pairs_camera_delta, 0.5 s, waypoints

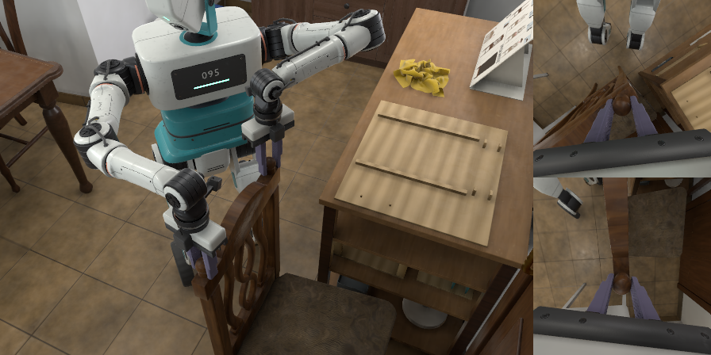R -137 198 1052, 4 68 73, 80 42 -43, 35. L 8 -30 1261, 3 69 73, 79 -46 41, 35. Base. Camera 1880, -3 -69 -73

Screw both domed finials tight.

R: position x=-3 y=+0 z=+0 rotation rx=+1.8 ry=+43.0 rz=+46.6 grip=-11 | L: position x=+1 y=-2 z=+1 rotation rx=+1.7 ry=+43.1 rz=+45.8 grip=-12 | base forward=+0 left=+0 turn_left=+0.0
